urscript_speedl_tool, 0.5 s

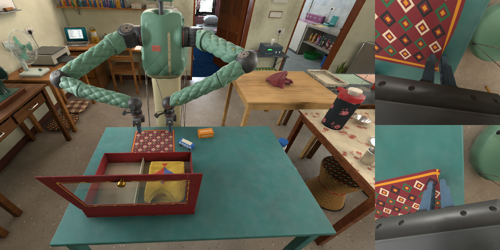R -304 800 916, 1 100 -3, -8 3 100, 12. L -97 800 932, 1 100 -3, -8 3 100, 11. Base. Camera 813, 2 63 78, 100 -3 0

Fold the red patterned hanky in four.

speedl(in_tool([0.000, -0.008, 0.001, 0.00, 0.01, 0.00]), a=5) # right
rq_move(240) # right
speedl(in_tool([-0.001, -0.006, 0.000, 0.00, 0.00, 0.00]), a=5) # left
rq_move(239) # left
set_base([0.000, 0.000, 0.000])
